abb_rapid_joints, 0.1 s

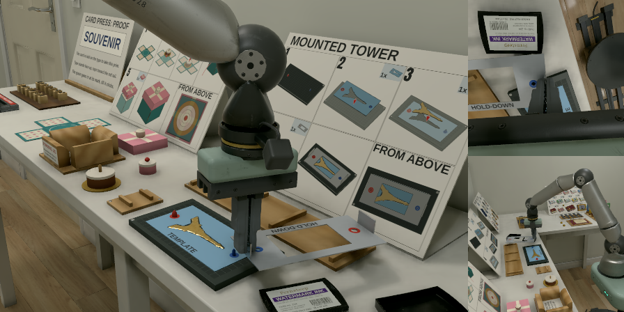R joints 37 24 -6 99 2 58 63, 417 -343 65, -2 -1 -100, -96 29 2, 1. Torso joints 366. Base. Camera 59 -741 379, 61 71 -35, 76 -64 1
MoveAbsJ [37.0,24.0,-6.2,98.5,1.6,58.4,63.5], vmax, fine, tool0;
g_MoveTo 1.3;
Set_torso [366.4];
Set_base [0.0,0.0,0.0];

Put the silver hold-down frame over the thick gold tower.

MoveAbsJ [38.5,23.2,-4.8,99.7,0.7,57.7,55.3], vmax, fine, tool0;
g_MoveTo 0.4;
